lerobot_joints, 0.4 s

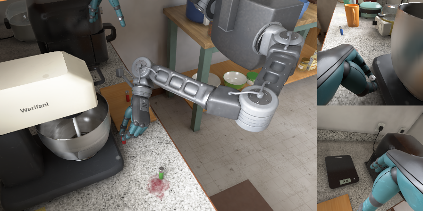R joints 130 17 -101 80 -90 98 -76, 575 -53 303, 10 13 -99, 72 -69 -2, 96, tips 15 -12 123, 21 106 124, 4 106 125, -13 107 122. L joints 85 39 -86 98 39 -107 155, 639 243 54, 58 0 -82, 1 -100 1, 2, tips 15 -33 124, 16 -57 125, 7 -44 70, -10 -41 62. Torso joints 583. Camera 756 766 669, -30 -67 -68, -91 41 0
{"right_j1.pos": 130.2, "right_j2.pos": 16.6, "right_j3.pos": -101.2, "right_j4.pos": 80.3, "right_j5.pos": -90.0, "right_j6.pos": 98.4, "right_j7.pos": -76.2, "right_grip.pos": 100, "right_thumb_x.pos": 14.9, "right_thumb_y.pos": -12.0, "right_thumb_z.pos": 123.1, "right_index_x.pos": 21.1, "right_index_y.pos": 105.6, "right_index_z.pos": 124.2, "right_middle_x.pos": 3.9, "right_middle_y.pos": 106.3, "right_middle_z.pos": 125.3, "right_ring_x.pos": -12.6, "right_ring_y.pos": 106.7, "right_ring_z.pos": 121.6, "left_j1.pos": 84.5, "left_j2.pos": 38.5, "left_j3.pos": -86.3, "left_j4.pos": 98.4, "left_j5.pos": 39.0, "left_j6.pos": -107.4, "left_j7.pos": 154.6, "left_grip.pos": 2, "left_thumb_x.pos": 15.0, "left_thumb_y.pos": -33.4, "left_thumb_z.pos": 124.0, "left_index_x.pos": 16.0, "left_index_y.pos": -57.1, "left_index_z.pos": 125.0, "left_middle_x.pos": 6.5, "left_middle_y.pos": -43.9, "left_middle_z.pos": 70.3, "left_ring_x.pos": -9.9, "left_ring_y.pos": -40.7, "left_ring_z.pos": 61.8, "t1.pos": 582.9}

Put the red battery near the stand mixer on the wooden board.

{"right_j1.pos": 130.2, "right_j2.pos": 16.6, "right_j3.pos": -101.2, "right_j4.pos": 80.4, "right_j5.pos": -90.0, "right_j6.pos": 98.3, "right_j7.pos": -76.1, "right_grip.pos": 100, "right_thumb_x.pos": 14.9, "right_thumb_y.pos": -12.0, "right_thumb_z.pos": 123.1, "right_index_x.pos": 21.1, "right_index_y.pos": 105.6, "right_index_z.pos": 124.2, "right_middle_x.pos": 3.9, "right_middle_y.pos": 106.3, "right_middle_z.pos": 125.3, "right_ring_x.pos": -12.6, "right_ring_y.pos": 106.7, "right_ring_z.pos": 121.6, "left_j1.pos": 88.4, "left_j2.pos": 41.3, "left_j3.pos": -83.7, "left_j4.pos": 105.4, "left_j5.pos": 43.0, "left_j6.pos": -113.6, "left_j7.pos": 154.3, "left_grip.pos": 0, "left_thumb_x.pos": 16.8, "left_thumb_y.pos": -47.2, "left_thumb_z.pos": 119.6, "left_index_x.pos": 18.7, "left_index_y.pos": -44.1, "left_index_z.pos": 119.9, "left_middle_x.pos": 6.6, "left_middle_y.pos": -43.9, "left_middle_z.pos": 65.3, "left_ring_x.pos": -9.9, "left_ring_y.pos": -41.7, "left_ring_z.pos": 57.3, "t1.pos": 583.5}
